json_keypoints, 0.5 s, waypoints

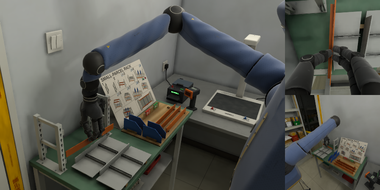R 789 70 91, 0 0 -100, -99 11 0, 0, tips 0 -11 176, 15 8 177, -15 8 177. Base. Camera 150 787 769, 43 -79 -44, -86 -50 6
{"arm": {"points": [789.4, 70.0, 211.2, 799.2, 68.6, 91.1, 779.4, 70.9, 91.2], "thumb": [0.0, -11.3, 176.3], "index": [15.2, 8.1, 176.5], "middle": [-15.2, 8.2, 176.5]}, "base": [0.0, 0.0, 0.000]}

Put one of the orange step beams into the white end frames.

{"arm": {"points": [793.8, 78.1, 211.5, 805.2, 77.0, 91.6, 785.3, 79.2, 91.4], "thumb": [0.0, 7.7, 166.6], "index": [15.2, -8.0, 168.4], "middle": [-15.2, -8.0, 168.4]}, "base": [0.1, 0.0, 0.000]}
